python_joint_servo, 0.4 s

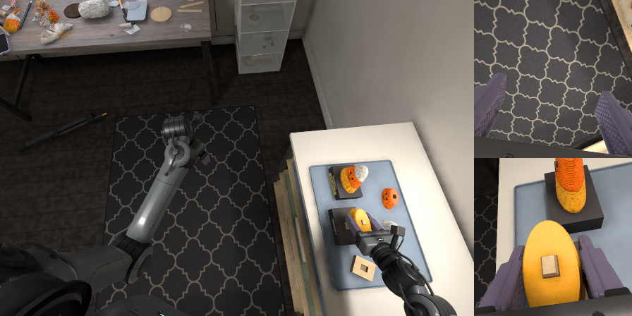R joints 29 69 -83 102 9 -9 -118, 460 -304 128, 67 39 -63, 50 -87 0, 52. L joints 0 1 2 100 33 -97 135, 433 302 119, 8 -4 -100, -16 -99 3, 94. Torso joints 673. Base. Camera 210 24 900, 33 16 -93, 43 -90 0
right.servo_j([0.511, 1.210, -1.446, 1.783, 0.158, -0.155, -2.057])
right.gripper.move(0.052)
left.servo_j([-0.002, 0.021, 0.040, 1.746, 0.582, -1.690, 2.365])
left.gripper.move(0.094)
torso.move(0.673)
base.move(0.000, 0.000, 0.000)

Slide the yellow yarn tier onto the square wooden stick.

right.servo_j([0.462, 1.096, -1.462, 1.612, 0.218, -0.091, -2.085])
right.gripper.move(0.042)
